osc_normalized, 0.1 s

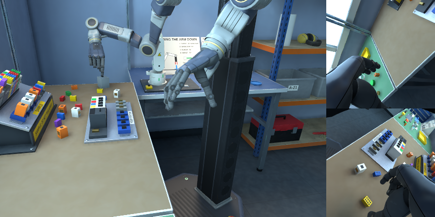R 311 -452 911, 0 0 -100, 27 96 0, 44, tips 15 6 124, 15 86 125, 7 43 74, -10 40 66, -21 39 60. L 341 279 1004, 15 36 -92, -92 38 0, 96, tips 15 12 123, 21 -106 124, 4 -106 125, -13 -107 122, -28 -104 102. Base. Camera 727 716 1244, -52 -75 -40, -83 56 3

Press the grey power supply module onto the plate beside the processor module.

[-0.044, -0.098, -0.007, 0.002, 0.001, 0.114, 0.09, 0.000, 0.000, 0.000, 0.000, 0.000, 0.000, 0.000, 0.000, 0.000, 0.000, 0.000, 0.000, 0.000, 0.000, 0.000, 0.000, 0.000, 0.000, 0.000, 0.000, 0.000, -1.00, 0.000, 0.000, 0.000, 0.000, 0.000, 0.000, 0.000, 0.000, 0.000, 0.000, 0.000, 0.000, 0.000, 0.000, 0.000, 0.000, 0.000, 0.000]
